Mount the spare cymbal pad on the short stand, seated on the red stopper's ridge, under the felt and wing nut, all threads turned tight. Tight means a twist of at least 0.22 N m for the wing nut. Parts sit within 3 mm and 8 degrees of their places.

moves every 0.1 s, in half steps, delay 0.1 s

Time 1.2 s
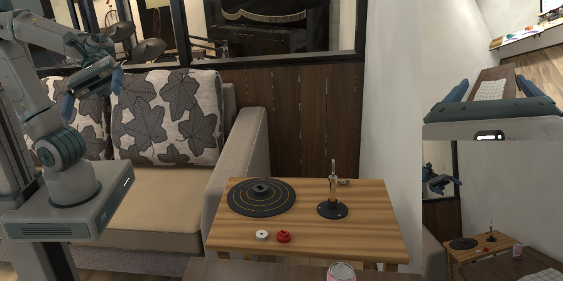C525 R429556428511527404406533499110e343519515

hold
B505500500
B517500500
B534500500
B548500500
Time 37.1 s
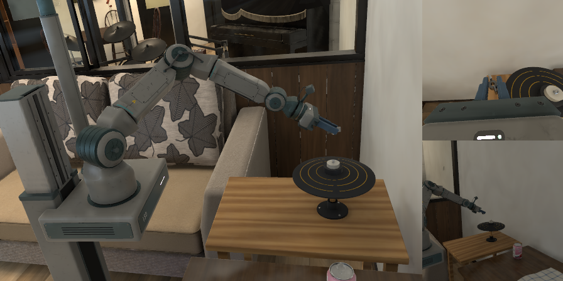C525 R589640536583553482479500402018e463569558

R470500400500494500500
R470500400500494500500
R471504404500496500500e521446374
R471510416500496500500e518460379
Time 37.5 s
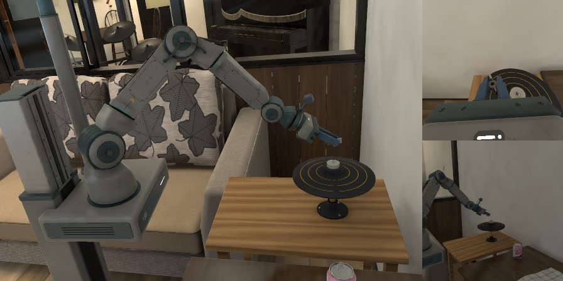C525 R582640515584553485483500401018e469549532

R476514439e514476405
R482514463502496500500e509488435
R491510482e506496466
Re502498488
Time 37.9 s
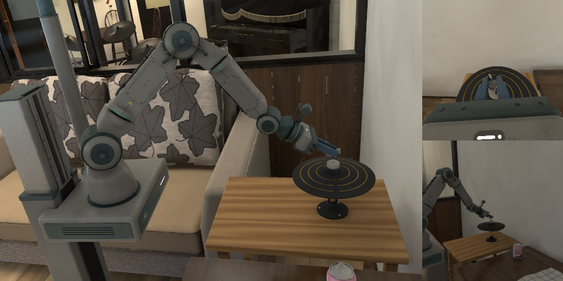C525 R578643503584553488486500401018e472543511

hold
hold
R500508498e505504493
R500516498500500502500e510508487
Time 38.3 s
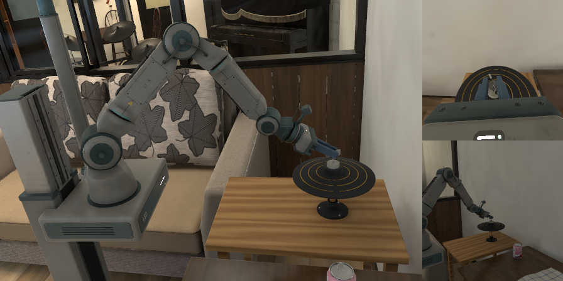C525 R578643503584553488486500401018e473544510

R500520498e512510486
R500518500500502500500e510510491
R498512498500512500500
R500504498500526500500
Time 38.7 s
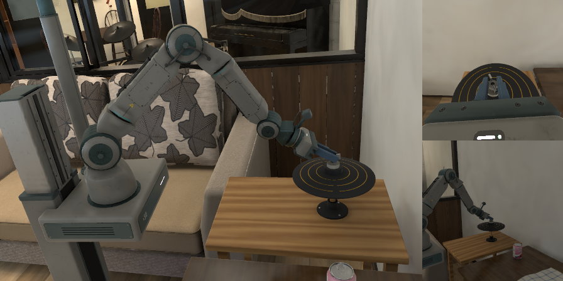C525 R578646503583553485482500402018e474546510

R498502498500532500500
R498502498500530500500
R500502500500520500500
hold
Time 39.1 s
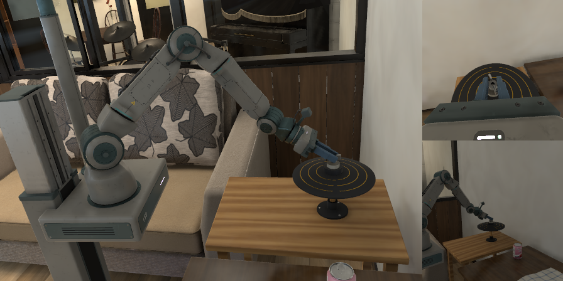C525 R578646502579553468463500407018e473549523

hold
hold
hold
Re506494477
R500502500e511492459
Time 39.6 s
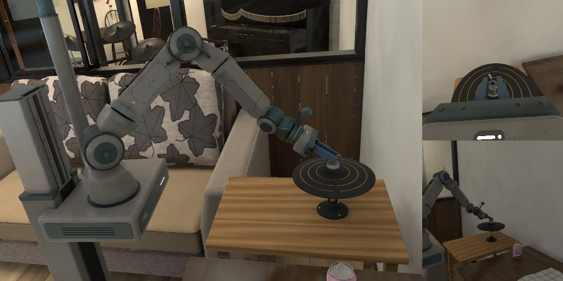C525 R578646502578553468462500407018e473549522

Re509492455
R500502500500500500532e509496457
Re508496467
hold
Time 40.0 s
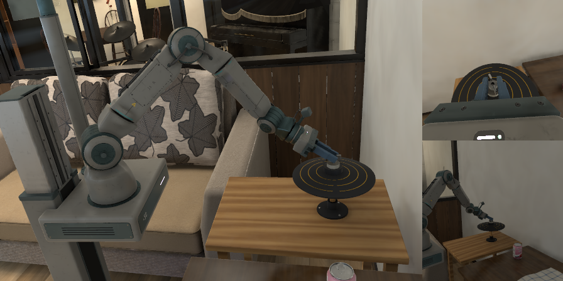C525 R578647503578553468462500407047e475548514

R500498500
hold
R498500498504500511500
R496502497508500524500
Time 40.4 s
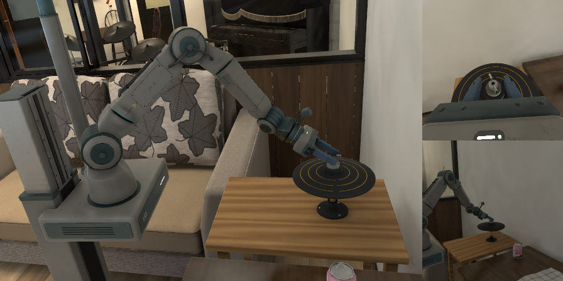C525 R578647502578554468462500407050e475547514

R496500499511500530500e490488496
R498500502513500531500e499490471
R500500500513500531500
R498500498513500533500
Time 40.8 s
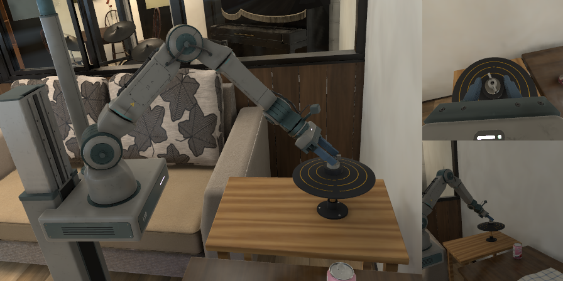C525 R577647503567569472462499407050e474546512

R496502499514500535500
R496502501515500535500
R496502501515500533500
R496502501515498533500
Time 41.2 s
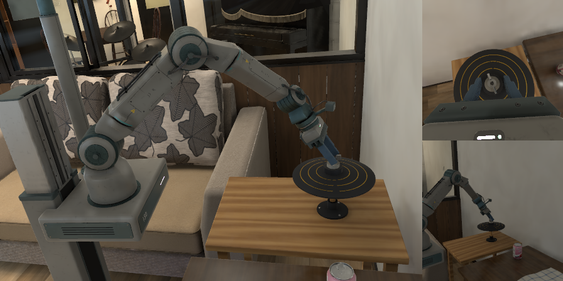C525 R577646503547586481462500408050e479549491

R496502499513498533500
R496502499513500533500
R496502501513500533500
R498502502513500533500
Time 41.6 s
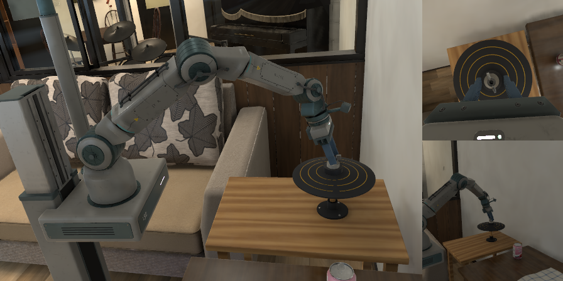C525 R576647503525596490462500407050e485557484

R498502500513500533500
R498504502515500533500
R496502501510500526500
R498502500504500513500
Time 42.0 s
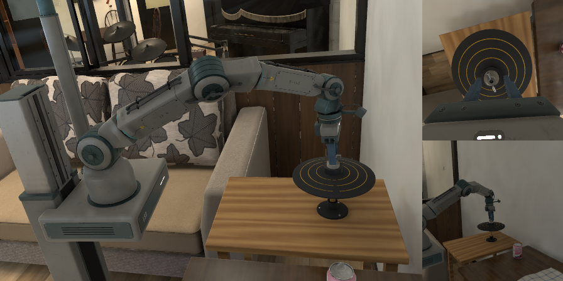C525 R576647503502600499462500407050e491570483

hold
R498500500
hold
hold
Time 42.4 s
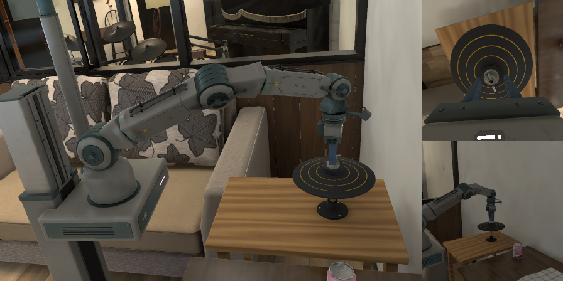C525 R576647503499600500463500407050e492571484

R499484496
R497458491
R487456469500506498500
R474476439500514498500
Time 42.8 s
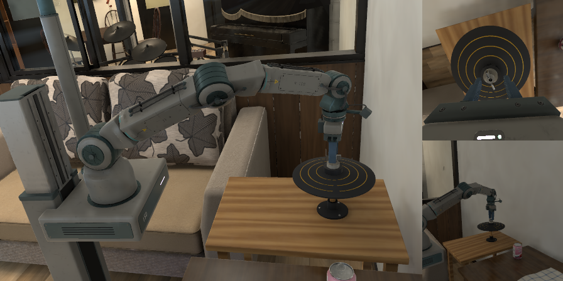C525 R575642502500600500462500407050e490567482

R472512435500520500500
R480542460502522500500
R477546502502520500500
R463524530500520500500
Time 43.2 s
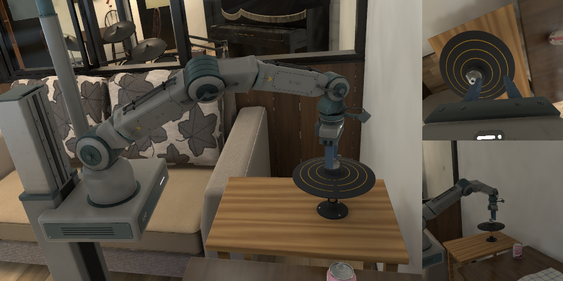C525 R570646492500600501450501414050e486563475

R466502549498522500500
R486498559500522500500
R518502552500522502500
R539500533500520502500
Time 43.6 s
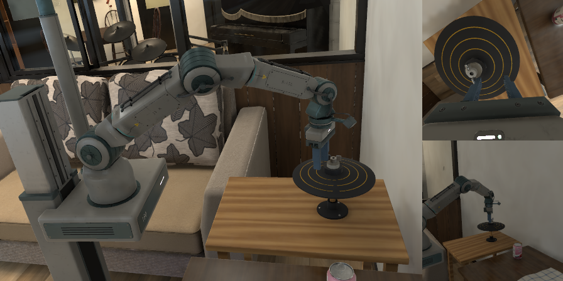C525 R566647501500600500437500422049e486560481

R550500506500520500500
R552500478500520498500
R536502455500522498500
R513502443500522500500
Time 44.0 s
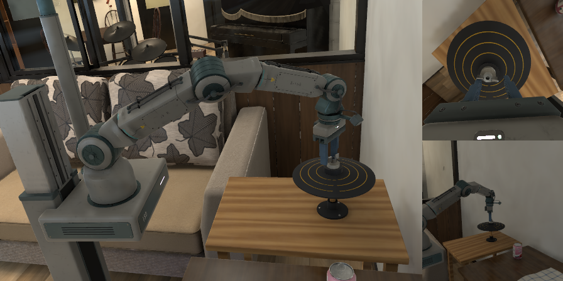C525 R574647503500600500427500431050e490568484

R484500451500522500500
R459498467500522500500
R444498495500522500500
R441500523500522500500
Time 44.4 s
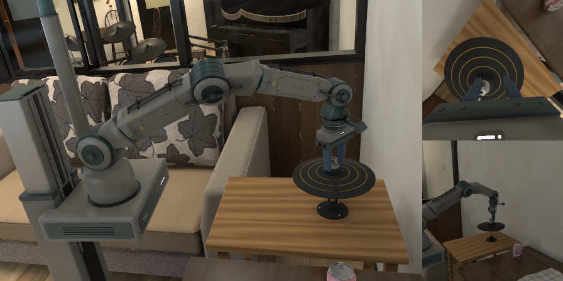C525 R572648494500600500417500444050e488565480

R455500549500520500500
R477500567500520500500
R505500566500520500500
R530500552500520500500
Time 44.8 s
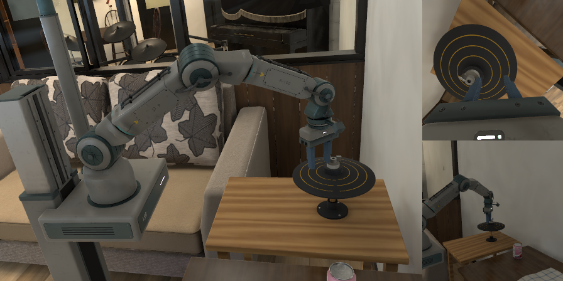C525 R563648503500600500409500459050e484557484

R545500522500520502500
R552500494502520500500
R542500466502522500500
R521500445500522500500
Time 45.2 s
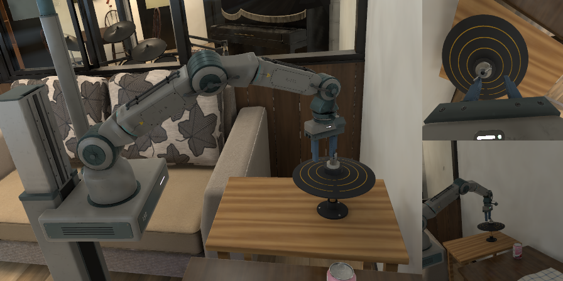C525 R572648506500600500404500473049e490566488

R495500442500522498500
R471500453500522498500
R453500478500522500500
R446500509498520500500
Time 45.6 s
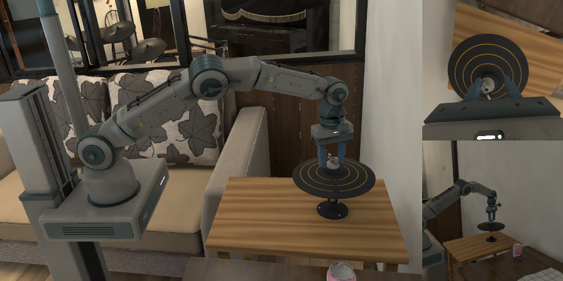C525 R570648496500600501401500489050e486560483

R457500539498520500500
R473500563500520500500
R501500569502522502500
R524500563502522502500
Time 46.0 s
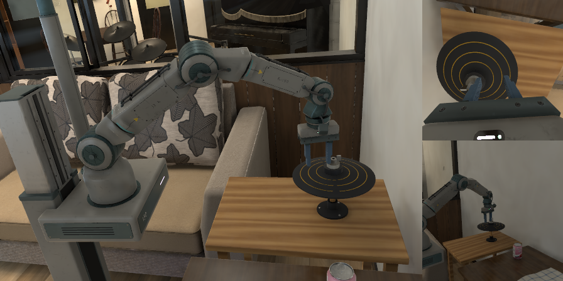C525 R563648504500600500400500504050e484555488

R544500542500520500500
R555500513500520500500
R546500481500520500500
R532502455500520498500
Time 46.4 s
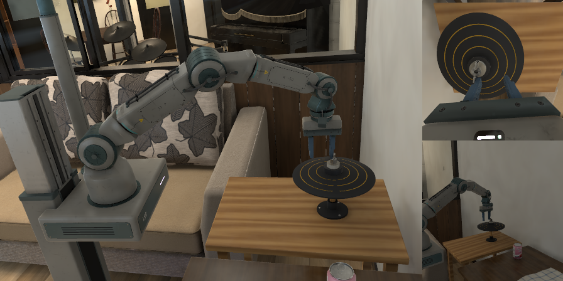C525 R572648511499600500402499520049e490565493

R504502442500522498500
R479500444500522500500
R460500463500522500500
R449500489500522500500
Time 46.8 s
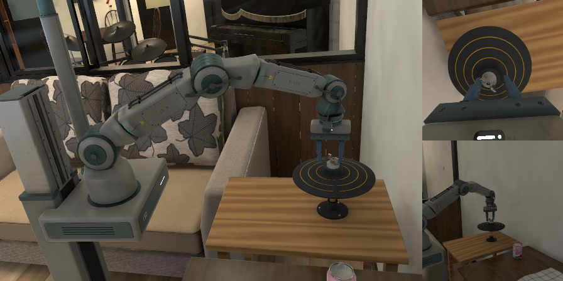C525 R571648501500600500406500534050e487561488

R454500523500522500500
R468500549500520500500
R494498564500520500500
R522500566500520502500
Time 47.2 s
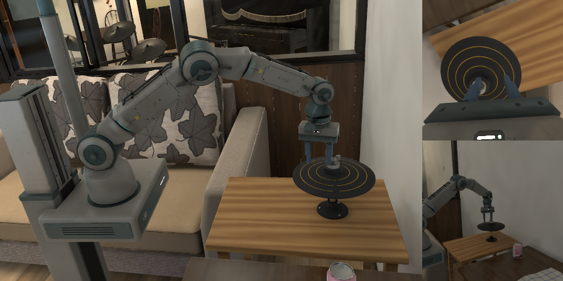C525 R564648504500600500412500547050e484555490

R546500550500522502500
R558502530502520500500
R556500495500520498500
R542500466500520498500
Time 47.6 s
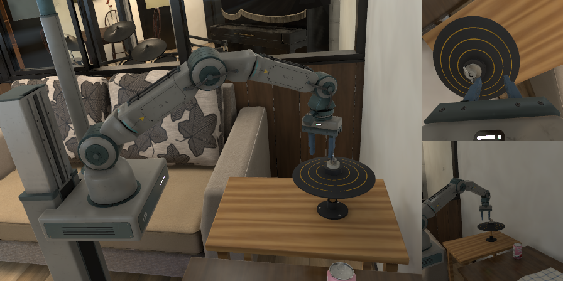C525 R573648514499600500421499561049e490567498

R516500452500522500500
R489500445500522500500
R463500453500522500500
R448500473500522500506
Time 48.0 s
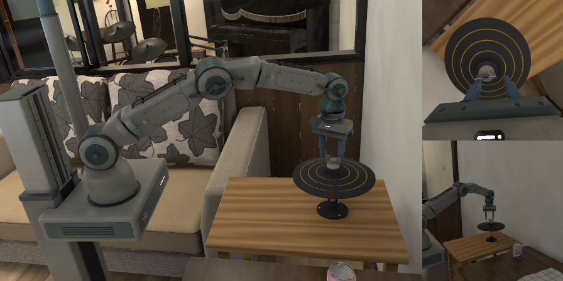C525 R575648507499600500430499572050e491568495

R473500491500516500500
R530502503
R552506503
R530506501
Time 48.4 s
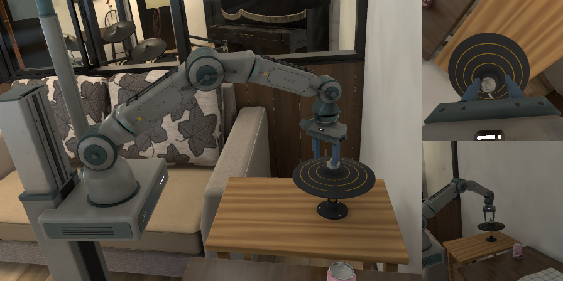C525 R574649504500600501439499579056e491567494

hold
hold
hold
hold
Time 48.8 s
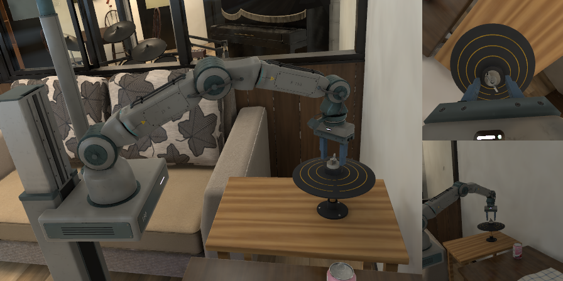C525 R576649504500600501438499579056e491568494

R500500500500500500474
R500502500500500500460
R500502500500500500462
hold
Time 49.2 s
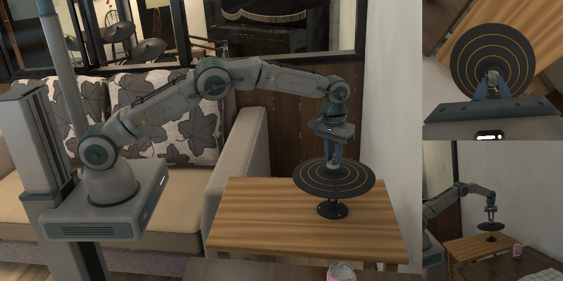C525 R576649504500600501438499579018e491568494

hold
R500502500500502500500
R500504500500516500500
R500508500500534500500
R500508500500564500500
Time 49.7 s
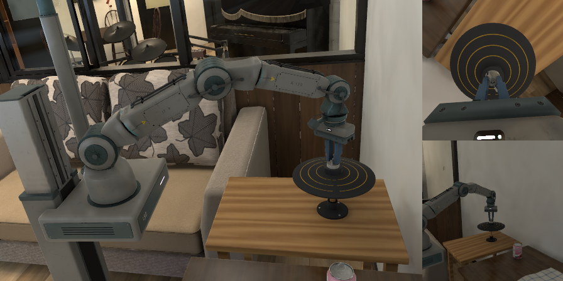C525 R576649504500600500444500583017e491568495

R500508500500592500500
R500508500500606500500
R500508502500608500500
R500508502500606500500
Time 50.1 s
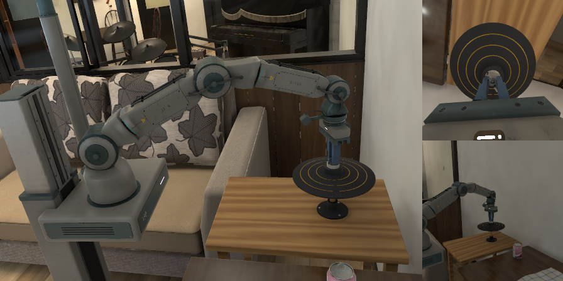C525 R576649503500600500505500600017e491568498

R500508502500608500500
R500508502500608500500
R500508502500608500500
R500508502500608500500
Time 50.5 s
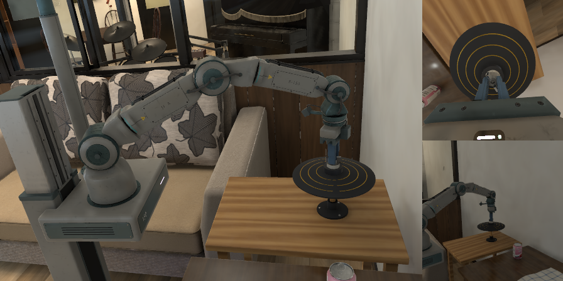C525 R576649503500600500572500569017e491568502

R500508502502608500500
R500508502502608500500
R500508502500608500500
R500508502500608500500
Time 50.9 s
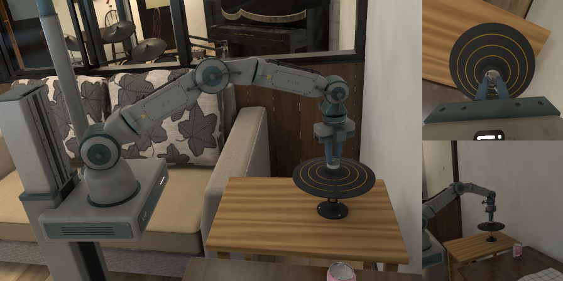C525 R576649503500600500600500499017e491569506

R500506502500604500500
R500502502500580500500
R500498502500556500500
R500496502500542500500
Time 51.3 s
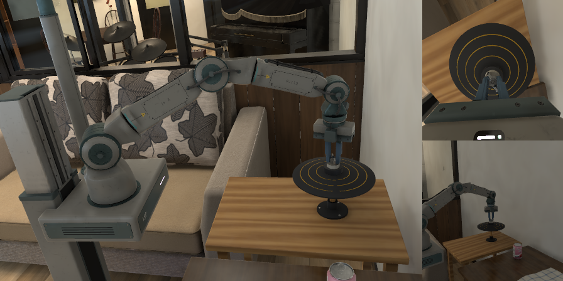C525 R576649503500600500583500444017e491570508

R500496502500538500500
R500498502500536500500
R500498502500534500500
R500498502502528500500
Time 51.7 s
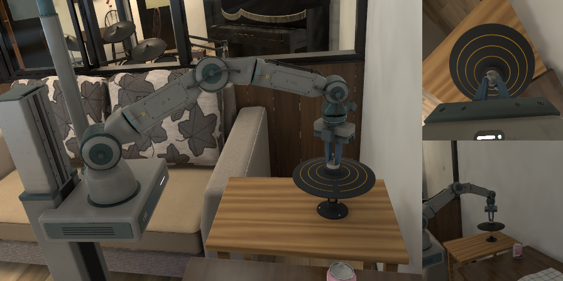C525 R576649503500600500567500425019e491570510

hold
hold
R500498502500514500536
hold
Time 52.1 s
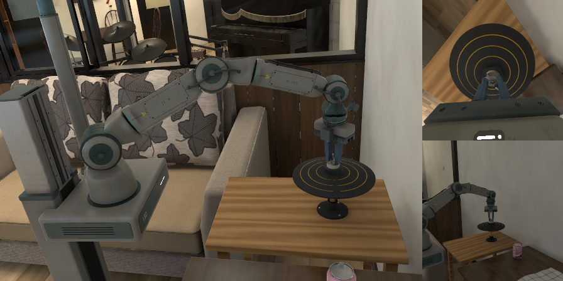C525 R576649503499600500562500422020e491570510

hold
hold
R500496498
R500476500501502496500
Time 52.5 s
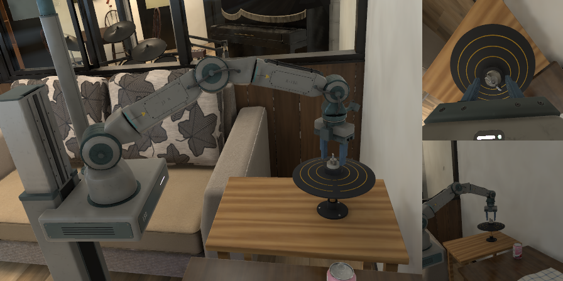C525 R576649504499600500558500418056e491570510

R498454500501502492500
R488440498501500480500
R474440498503500468524
R454446498502500462500
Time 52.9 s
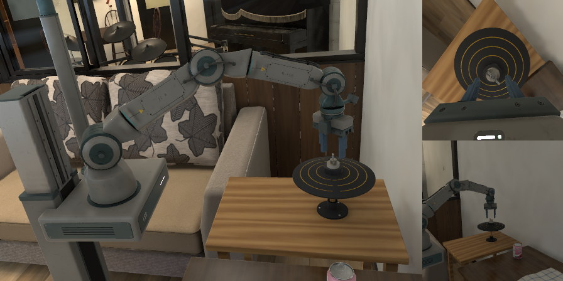C525 R575640503509600501557495418059e482555512

R442454496502500462500
R444466497502500466500
R452474496500500474500
R472486497500500486500
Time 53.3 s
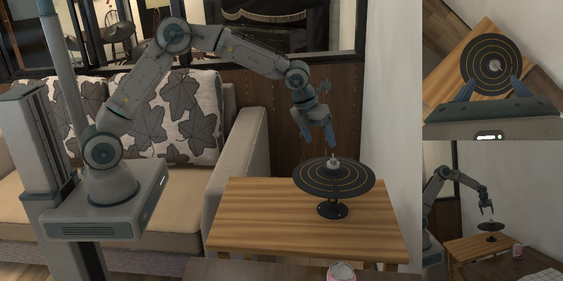C525 R564631503535594502554482418080e463535512

hold
hold
R500502500
hold
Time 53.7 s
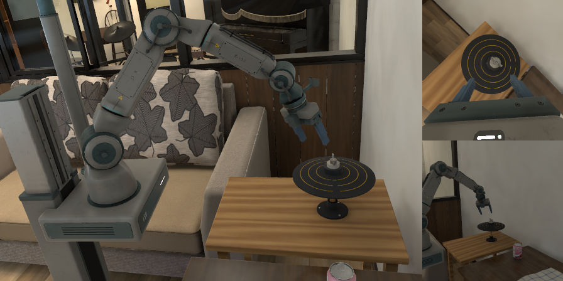C525 R562630503539592503553480418080e462534512

hold
hold
hold
hold
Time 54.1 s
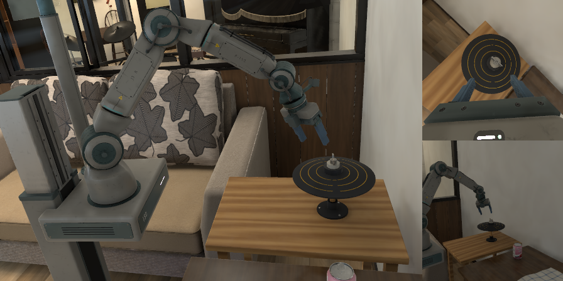C525 R561630503538592502553480418080e462534512

hold
hold
hold
hold
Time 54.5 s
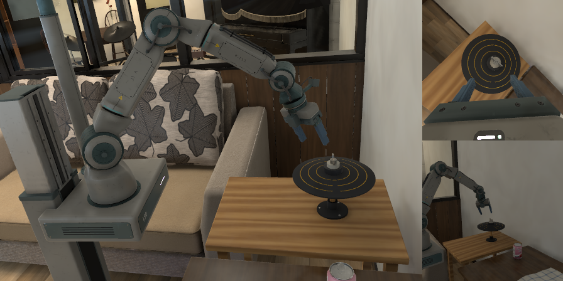C525 R561630503538592502553480418080e462534512

done
